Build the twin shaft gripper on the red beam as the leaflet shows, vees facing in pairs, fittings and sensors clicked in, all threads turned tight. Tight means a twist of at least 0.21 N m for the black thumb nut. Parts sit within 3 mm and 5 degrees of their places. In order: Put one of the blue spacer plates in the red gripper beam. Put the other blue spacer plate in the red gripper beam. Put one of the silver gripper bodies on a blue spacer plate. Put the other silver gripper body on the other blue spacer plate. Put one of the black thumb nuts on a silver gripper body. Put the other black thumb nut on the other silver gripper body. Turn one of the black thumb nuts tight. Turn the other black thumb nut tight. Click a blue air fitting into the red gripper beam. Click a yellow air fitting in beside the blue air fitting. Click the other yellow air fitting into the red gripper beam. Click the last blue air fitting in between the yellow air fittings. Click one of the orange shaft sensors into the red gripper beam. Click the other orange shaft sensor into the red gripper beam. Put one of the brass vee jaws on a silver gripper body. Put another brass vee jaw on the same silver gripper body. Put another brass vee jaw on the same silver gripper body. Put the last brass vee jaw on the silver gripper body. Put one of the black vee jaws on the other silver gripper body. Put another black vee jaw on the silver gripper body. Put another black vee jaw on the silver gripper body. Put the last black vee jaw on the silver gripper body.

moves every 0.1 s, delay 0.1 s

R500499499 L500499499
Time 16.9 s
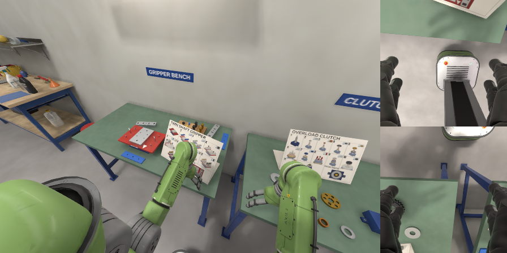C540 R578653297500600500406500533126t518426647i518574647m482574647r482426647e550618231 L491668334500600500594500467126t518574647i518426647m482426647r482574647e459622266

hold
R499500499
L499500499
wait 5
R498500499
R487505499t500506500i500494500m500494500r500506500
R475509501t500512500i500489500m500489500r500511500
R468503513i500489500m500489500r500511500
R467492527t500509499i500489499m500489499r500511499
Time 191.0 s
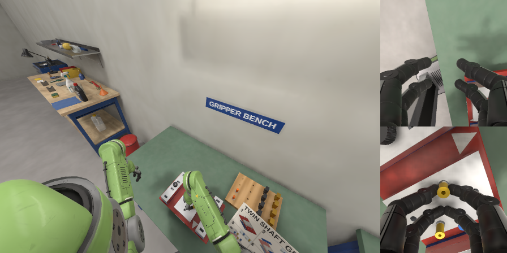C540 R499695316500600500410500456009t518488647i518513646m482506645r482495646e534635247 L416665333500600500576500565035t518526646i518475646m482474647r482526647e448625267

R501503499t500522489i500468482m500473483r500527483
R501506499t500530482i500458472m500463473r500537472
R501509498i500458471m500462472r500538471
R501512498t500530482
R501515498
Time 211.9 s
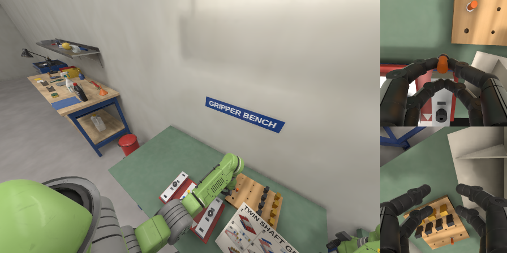C540 R623662260500600501410500456036t519474646i518526646m482526646r482475646e557622227 L534679328502600501589498455009t518511646i518486646m482496646r482507646e477628277

L446494500499468502500
L447500500499469501500
L452512499500474501500
L461524499500482502500
L476529500499491501500
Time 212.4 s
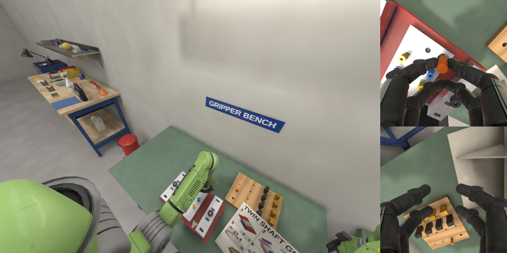C540 R623662260500600501410500456036t519474646i518526646m482526646r482475646e557622227 L511680329501600501600499500009t518511646i518486646m482496646r482507646e463634268

L490526500500497501500
L498515500
hold
L499500499
hold
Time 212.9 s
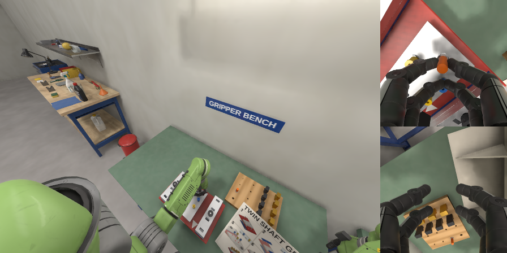C540 R623662260500600500410500456036t519474646i518526646m482526646r482475646e557622227 L507689329500600501600500505009t518511646i518486646m482496646r482507646e461636267

hold
hold
L499500499
L500501499499500500500
L501502498t501488495i500520491r500482491
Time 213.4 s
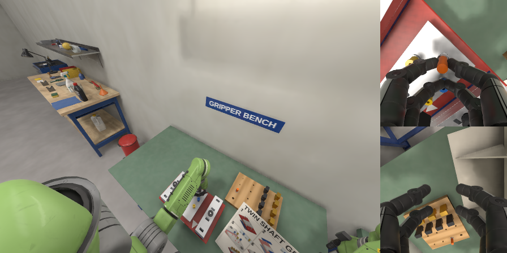C540 R623662260500600500410500456036t519474646i518526646m482526646r482475646e557622227 L507690329500600501600500505009t518511646i518486646m482496646r482507646e462636267

L500504499
L499505499
L499505499
L499505499
L499504499500500500500
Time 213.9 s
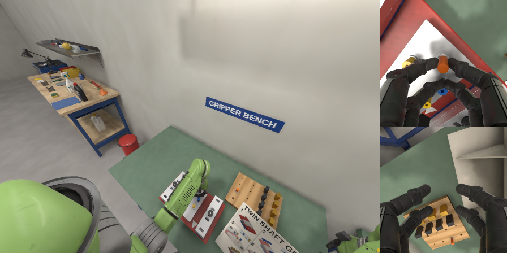C540 R623662260500600501410500456036t519474646i518526646m482526646r482475646e557622227 L507692328500600500600500505009t519511647i518487646m482496646r482507646e462637267

L499504499
L499505499
L499504499
hold
L499502499
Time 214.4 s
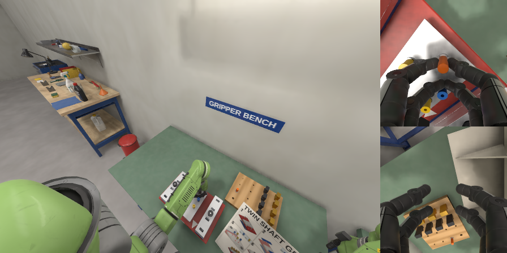C540 R623662260500600501410500456036t519474646i518526646m482526646r482475646e557622228 L507694329500600500600500506008t519511646i518487646m482496646r482507646e462638267

hold
hold
L499504499t499479489i501529484m500529481r500472483
L499506499t499471483i501539474m500538470r500462472
L499509499t500471482i501540473m500539469r500462471
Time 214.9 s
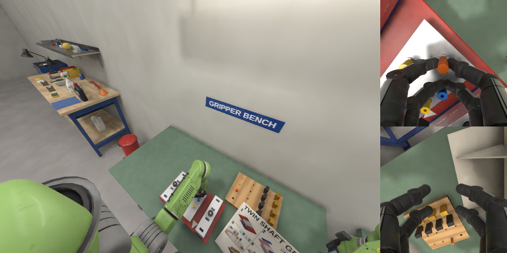C540 R623662260500600501410500456036t519474646i518526646m482526646r482475646e557622228 L508694329500600501600500506007t518510646i518487645m482497646r482506646e462638267

L498513498i501540474
L498514498t500472483
L498515499t500472483i500540475
L498515499
L497514498
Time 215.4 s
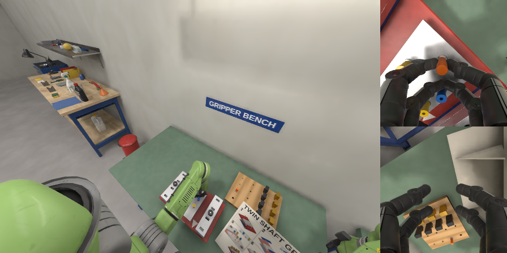C540 R623662261500600501410500456036t519474646i518526646m482526646r482475646e557622229 L508695330500600503600499506007t518509645i518486644m482497646r482506645e462638268

L497509498
L497504499
L497500499
L498497499
L498495499
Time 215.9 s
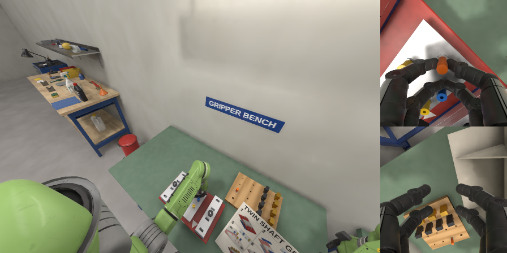C540 R623662260500600500410500456036t519474646i518526646m482526646r482475646e557622227 L507694328500600500600500506007t518509645i518486645m482497646r482506645e461638266

L498494499
hold
hold
hold
R503501510t500501500i500498500m500499500r500502500 L499497499t500484492i500522489m500522487r500479488
R508502523t500506499i500491498m500492499r500509498 Lt500499500i500501500m500501500r500499500
